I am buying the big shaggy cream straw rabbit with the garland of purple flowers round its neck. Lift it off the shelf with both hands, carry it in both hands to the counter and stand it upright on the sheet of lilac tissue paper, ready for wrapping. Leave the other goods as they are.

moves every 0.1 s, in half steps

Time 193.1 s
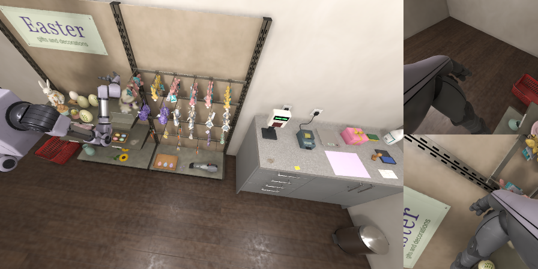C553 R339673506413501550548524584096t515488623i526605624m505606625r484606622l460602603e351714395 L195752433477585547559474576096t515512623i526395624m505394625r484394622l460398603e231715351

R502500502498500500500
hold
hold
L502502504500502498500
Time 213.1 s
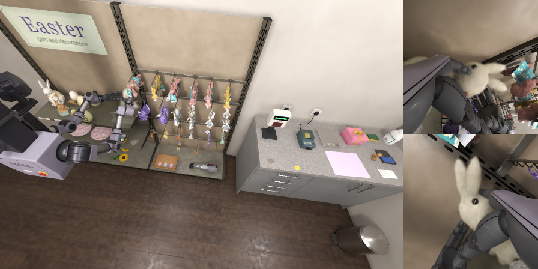C553 R330749541414500550550519585096t514494624i530644596m505655600r480645598l456622586e338773420 L321750542596492475474477406096t515512623i526391622m505372619r485406621l460395602e250751450

R496500500500494500500t500499500i501498502m498498503
R494502499t500503500i501498502m498497503 L506500497m500502502
Ri501499501m498497504
Rt500502500i501499501m498498503 Lm500502503
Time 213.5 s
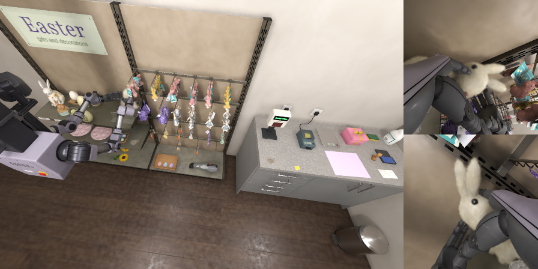C553 R330749541413500550549519585096t514496624i530644596m505656600r480645598l456622586e338773420 L321750542596491475474477406096t515512623i526391623m505372620r485406621l460395602e250751450

Rt500498500i501499501m498497503 Lm500502503
Rt500496500i501499501m498496504 Lm500501503
Rt500497500i501499501m498497503 Lm500501502
Rt500502500i501499501m498498502 Li500499500m500501500
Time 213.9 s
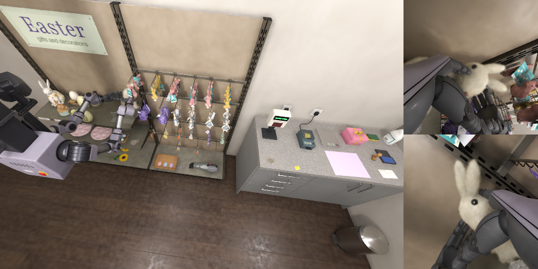C553 R330749540413500550549519585096t514493624i530644596m505655600r480645598l456622586e338773420 L321750542596491475474477406096t515512623i526391622m505371622r485406621l460395602e250751450

Rt501505500i502499501m498498503 Lm500499497
Ri502499501m498498503 Lm500495495
R492494501t500499500i502499501m498497503 L502492496m500496495
R486486502t499494499i502499501m498497503 L498484498m500499497
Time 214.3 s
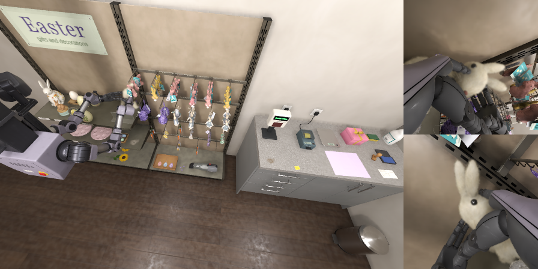C553 R330748541413501550549519585096t514497624i530644597m505654601r480645598l456622586e338773421 L320749542596490475474477406096t515512623i527388622m505368616r485406621l460395602e250751450

R480476502i502499501m498498503 L492476499i500501500m500503502
R476472501t500499500i502498501m498498502 L488470499
R474468499t500502501i502498502m497497503 L484466496m500502503
R472462497t500503501i502498501m497496504 L483462494m500503503
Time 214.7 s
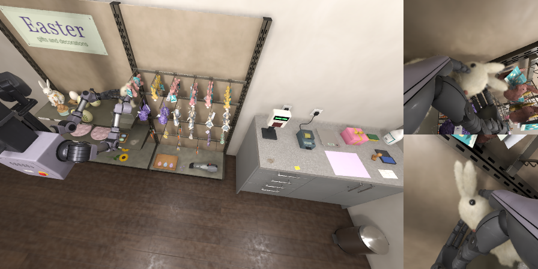C553 R326742540413501550549519585096t514494624i530643598m505654602r480645598l456622586e334772422 L316743542597491475474477406096t515512623i527387621m505369618r485407621l460395602e249752450

R472458495t500503500i502500500m498498502 L483458490m500506505
R475450491t500503500i502500499m498499501 L483450486m500508505r500500501
R478450483t500502500i501501499m498499500 L486450480m500509505
R480454480t500498500i501500499m498500500 L491452475i500500499m500509504
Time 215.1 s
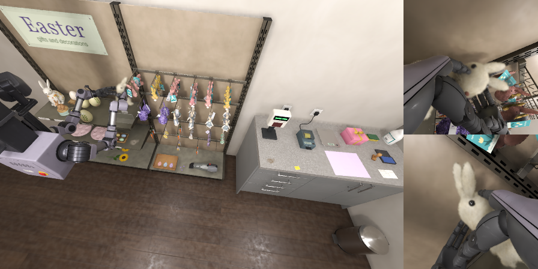C553 R322734538413501550549519585096t514497624i530642599m505653603r480645598l456622586e330770424 L312734540597491476474477406096t515512623i527389622m505372621r485407622l460395602e247754449

R483460476t500497500i501501498m499500500 L495458473i500499499m500508503
R487466476 L499464474i500498499m500505501r500500499
R490470479t500501500 L499468474m500501498
R490474481t500503500m500499501 L501472476m500496496
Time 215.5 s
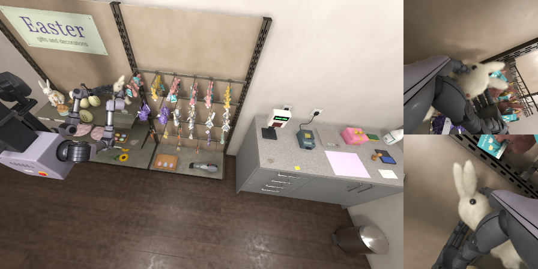C553 R320725533413501550549519585096t514495624i530643597m505654601r480645598l456622586e327769424 L310726534596491475474477406096t515512623i527387621m505375620r485407621l460395602e248757447

R492482485 L502480482m500492496
Rt500499500 Lm500492497
Li500501500m500496500
Lm500501502
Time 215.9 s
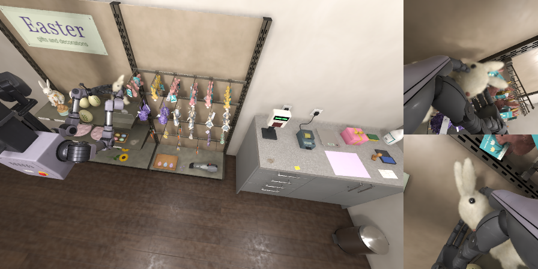C553 R319724531413500550549520585096t514495624i530644596m505654602r480645598l456622586e326769424 L310724533596491475473477406096t515512623i527385619m505367618r485407621l460395602e249758446

Rt500501500 Lm500504502
Lm500504502
Lm500506502
R496500502t500499500i500499501 Lm500507503
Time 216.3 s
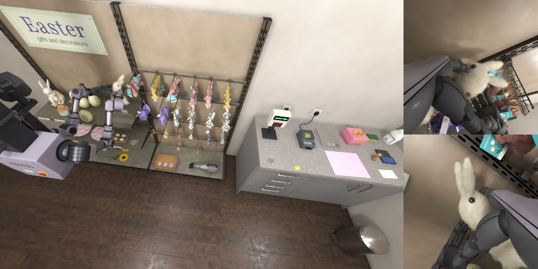C553 R319724531413500550549520585096t514496624i530644596m505654602r480645598l456622586e326769424 L310724533596491475473477406096t515512623i527386620m505371619r485407621l460395602e249758446

Rt500499500 L506500499m500508504
Lm500508504
Rt500501500 Lm500507504
Lm500506504r500499501l499497498
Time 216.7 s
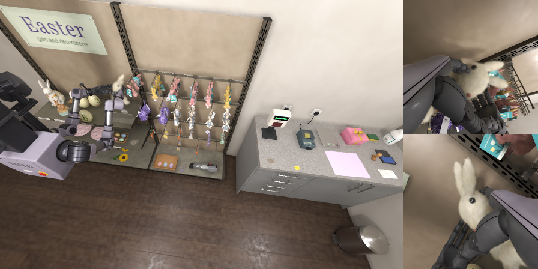C553 R319724531413500550549519585096t514496624i530644596m505654602r480645598l456622586e325769424 L310724533596491475474477406096t515512623i527387620m505373620r485407621l460396602e249758446

Lm500505503l499495496
R494498501 Lm500504503r500499501l499495496
Rt500499500m501500500 Lm500504502l499495496
Lm500503501l499495496
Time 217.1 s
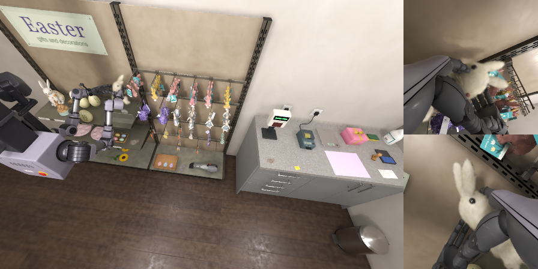C553 R319724531413500550549519585096t514496625i530644596m505655601r480645598l456622586e325769424 L310724533596491475474477406096t515512623i527387620m505372621r485406622l459394601e249758446

R496500500 Lm500504500r500501499
Rt500501500m500499501 Lm500503500r500502498l499495496
Lm500503500r500502498l499495496
Lm500502500l499495496
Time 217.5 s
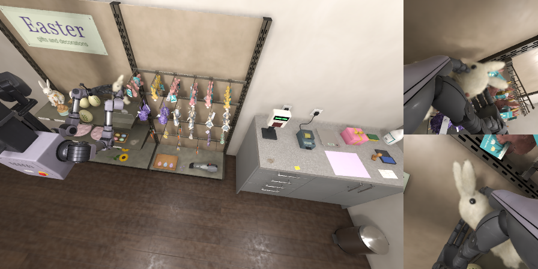C553 R319724531413500550549519585096t514496624i530644596m505655601r480645598l456622586e325769424 L310724533596491475473477406096t515512623i527386620m505372619r485408621l459392600e249758446

Rt500499500 L504498498m500501501r500499501l499495496
Lm500501502l499495496
Lm500502504l499496497
Rt500501500 Li500502501m500503504
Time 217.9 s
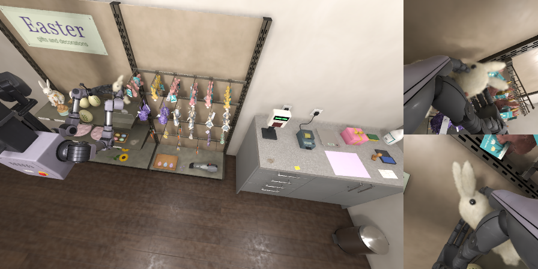C553 R319724531413500550549519585096t514495624i530644596m505654601r480645598l456622586e325769424 L310724533596491475473477406096t515512623i527385619m505370620r485406622l458389597e249758446

Lm500504504r500500501l500498498
Li500501500m500506503l500499499
Rt500499500 Li500499499m500504501
Li500498498m500500498r500500499
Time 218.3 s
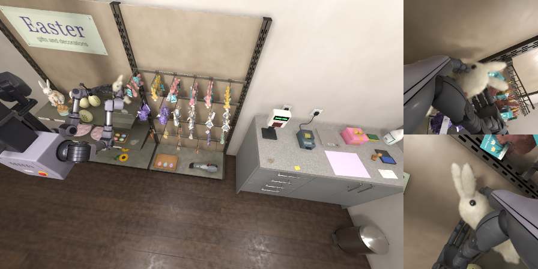C553 R319724531413500550549519585096t514496625i530643596m505654601r480645598l456622586e325769424 L310724533596491475474477406096t515512623i527385619m505371620r485407622l458389596e249758446

Lm500497496r500499499
Rt500501500 Lr500499498 B499500500
R498500502 Li500499499m500502499l500498499 B494500500
Lm500505502l500498498 B487500500
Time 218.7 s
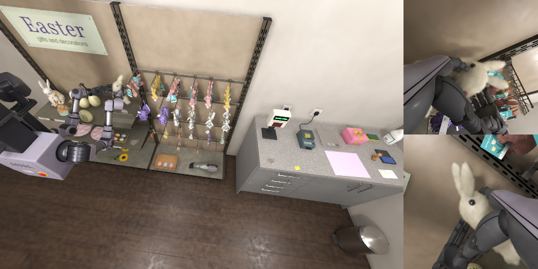C553 R319724531413500549548519585096t514496625i530643596m505654602r480645598l456622586e325769423 L310724532596491475473477407096t515512623i527383617m505368617r485406620l458388596e249758445

Rt500499500 Lm500508505r500500501 B480500500
Lm500510507r500501503 B473500500
Rt500499500 Lm500508506l499497497 B466500500
Rt500501500 Li500499499m500508506r500501502 B460500500
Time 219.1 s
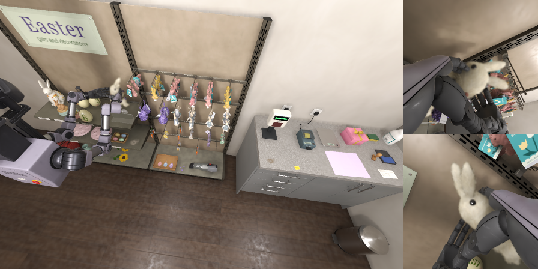C553 R317723517413500549549519585096t514496625i530643597m505654601r480645598l456622586e324769412 L309724519596491475473477406096t515512623i527383617m505372620r485407623l458390598e247758434

Rm500499501 Lm500508506 B455500500
Lr500499499 B450500500
Rt500499500 Lm500507502r500498497 B444500500
Lm500499498r499495496 B441500500
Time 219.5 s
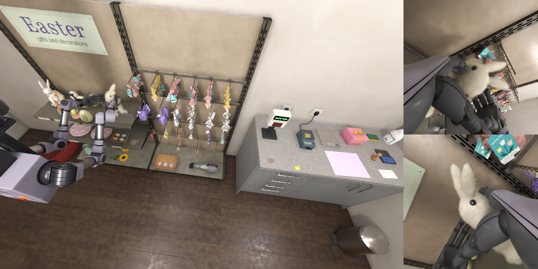C553 R314723498413501550549519585096t514497625i530643597m505654601r480645598l456622586e321769390 L306724499596491475474477406096t515512623i527383616m505374623r485408622l458389597e244758412

Rt500499500 Lm500493493r499495496 B438500500
Rt500501500 Lm500493493r500495498 B434500500
Lm500496495r500499501l499497497 B432500500
Lm500501500r500503503 B430500500
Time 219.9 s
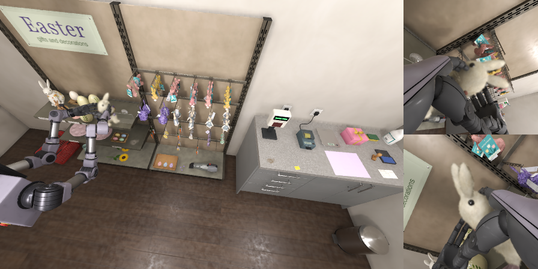C553 R310724466413500549548519585096t514497625i530643597m505654602r480645598l456622586e317769362 L302724467596491475473477407096t515512623i527381615m505367615r485404620l458388596e241758384

Rt500499500 Lm500504503r501507504 B428499500
Rt500499500 Lm500504505r501508504 B427499500
Li500499499m500505505r501508504 B429500500
Rt500501500 Li500498498m500507506 B428500500
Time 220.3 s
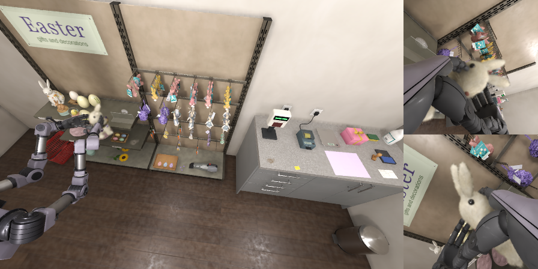C553 R306724434413501549549519585096t514496625i530643597m505654602r480645598l456622586e313769331 L297724435596491475473477407096t515512623i527382615m505369619r486412625l458388596e236758352

Lm500510507r500500499 B431500501
Lm500511507r499493496 B432500501
Rt500499500 Lm500512505r499493496 B435500500
Lm500507502r500496498 B439500500
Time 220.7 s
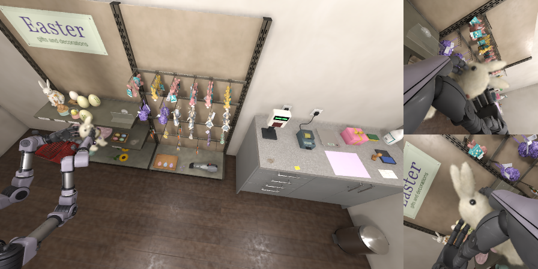C553 R302724405413501550549519585096t514496625i530643597m505654601r480645598l456622586e309769301 L293725407596491475474476406096t515512623i528380614m505374623r485409621l458388596e232758323

Rt500499500 Lm500500498r499494499 B442500500
Rt500501500 Lm500497496r499491500l499497497 B446500500
Lm500496495r499490500 B452500500
Lm500497497 B458500500
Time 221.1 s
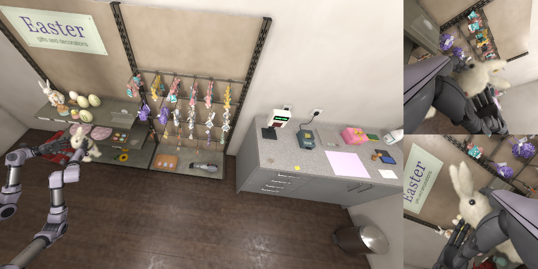C553 R299724383413501549549519585096t514497625i530643596m505655601r480645598l456622586e306769278 L290725384596491475474476407096t515512623i528380614m505369617r485404621l458388596e229758299

Rt500499500 Lm500500499r499494500 B463500500
Lm500504504r500498501 B469500500
Rt500499500 Lm500507507r500502501l499497497 B476500500
Rt500501500 Lr501506501 B483500500
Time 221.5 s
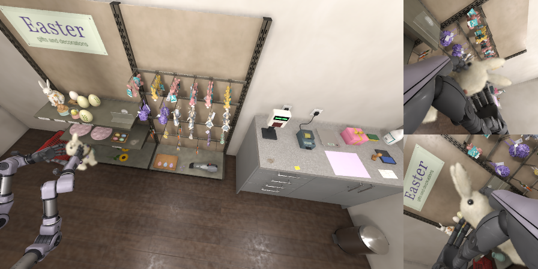C553 R297724371413501550549519585096t514496625i530643596m505655601r480645598l456622586e304769264 L289725372596491475474476407096t515512623i528380614m505368618r485403622l458388596e227758286

Lm500508506r501509499 B489500500
Lm500512507r500504499
Lm500513506r500499499
Rt500499500 Lm500511504
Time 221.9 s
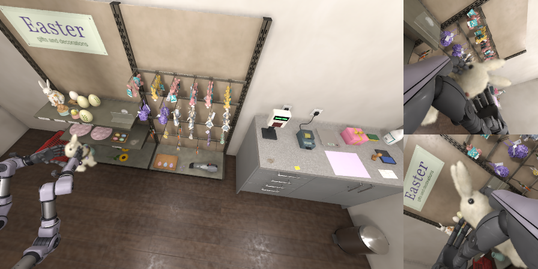C553 R297724369413501550549519585096t514497625i530644596m505655600r480645598l456622586e303769261 L288724370597491476474477406096t515512623i528380614m505374623r485408621l458387595e227758283

Lm500504500r500498500
Rm500498502 Lm500499497
Rt500501500 Lm500496496r500499500
Lm500496496
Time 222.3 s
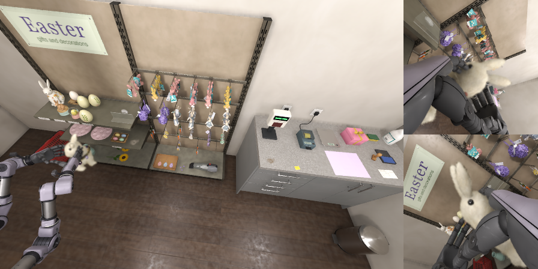C553 R297724369413501550549519585096t514496625i530643597m505654601r480645598l456622586e303769261 L288724370596491475474477406096t515512623i528380614m505371618r485407621l458387595e227758283

Rt500501500 Lm500497499
Rt500499500 Lm500499502
Lm500506506r500499501
Lm500507506r500500501
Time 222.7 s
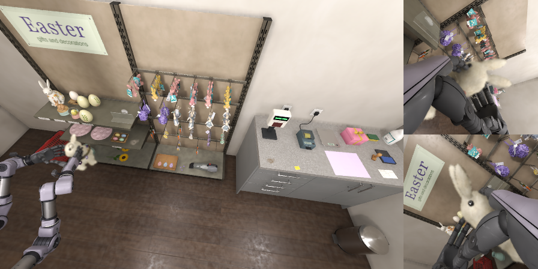C553 R297724369413501550549519585096t514496625i530643597m505654601r480645598l456622586e303769261 L288725370596491475474476406096t515512623i528380614m505369619r485406622l458387595e227758283

Rt500501500 Lm500510507
Lm500511507
Lm500512505
Rt500499500 Lm500506501
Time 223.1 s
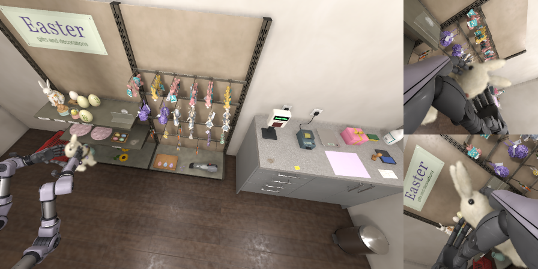C553 R297724369413501550549519585096t514497625i530643596m505654601r480645598l456622586e303769261 L288724370597491476474477406096t515512623i528380614m505375623r485406622l458387595e227758283

Lm500498497r500500499
Lm500495494
Rt500501500 Lm500495494r500499499
Lm500497497
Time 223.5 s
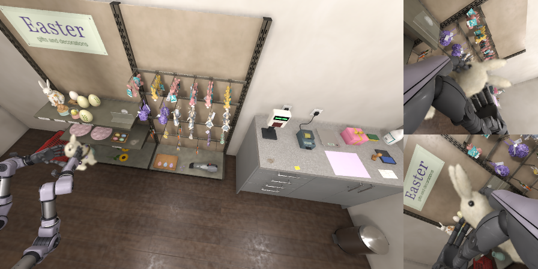C553 R297724369413500549549519585096t514496625i530643597m505654602r480645598l456622586e303769261 L288724370596491475473477406096t515512623i528380614m505369616r485407621l458387595e227758283

Lm500499501r500500501
Rt500499500 Lm500506506
R496500500 L504498498m500507507
Rt500499500 Lm500507506
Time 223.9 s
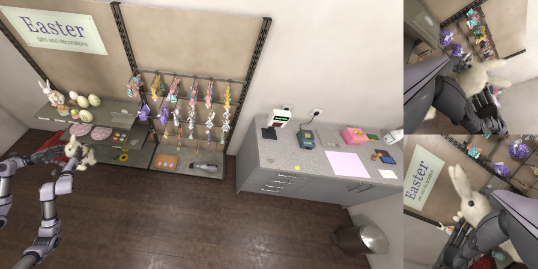C553 R297724369413501550549519585096t514496625i530643597m505654602r480645598l456622586e303769261 L288724370596491475474477406096t515512623i528380614m505370619r485406622l458387595e227758283

Rt500501500 Lm500508506
R494500501 Lm500510506
Lm500510504
Rt500499500 Lm500506501
